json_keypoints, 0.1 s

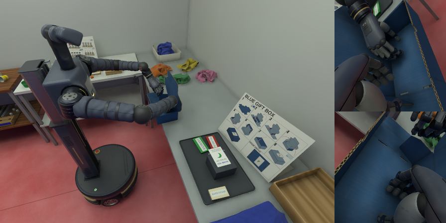R 580 -30 18, 2 2 -100, 3 100 2, 41, tips 15 19 124, 21 74 125, 4 74 125, -13 74 122, -27 77 109. L 542 131 102, 24 9 -97, -34 94 0, 36, tips 16 -24 123, 21 -75 125, 4 -75 125, -12 -78 122, -27 -79 109. Base. Camera 346 -945 867, 19 73 -66, 96 -27 -2
{"right": {"points": [576.8, -31.8, 137.6, 578.9, -59.9, 17.0, 580.4, 0.8, 18.2], "thumb": [15.2, 18.7, 123.9], "index": [21.0, 74.4, 125.2], "middle": [4.3, 74.4, 124.9], "ring": [-13.0, 74.4, 121.8], "little": [-27.4, 76.9, 109.0]}, "left": {"points": [513.1, 120.9, 217.4, 533.1, 157.9, 101.6, 551.9, 105.1, 101.5], "thumb": [15.6, -23.9, 123.5], "index": [20.5, -75.3, 125.1], "middle": [4.0, -74.7, 124.8], "ring": [-12.5, -77.5, 121.7], "little": [-27.3, -79.1, 109.1]}, "base": [0.0, 0.0, 0.000]}

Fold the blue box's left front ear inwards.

{"right": {"points": [576.1, -31.1, 124.6, 578.8, -59.2, 4.1, 580.2, 1.0, 5.2], "thumb": [15.6, 19.8, 123.9], "middle": [4.4, 73.6, 124.9], "ring": [-13.0, 74.6, 121.8], "little": [-27.5, 76.5, 109.2]}, "left": {"points": [493.6, 138.0, 220.7, 500.3, 168.6, 100.3, 536.1, 113.8, 106.3], "thumb": [14.9, -16.5, 124.0], "index": [21.5, -77.2, 125.0], "middle": [4.0, -77.4, 125.4], "ring": [-12.3, -77.3, 121.9], "little": [-27.4, -79.6, 108.9]}, "base": [-0.1, 0.0, 0.000]}
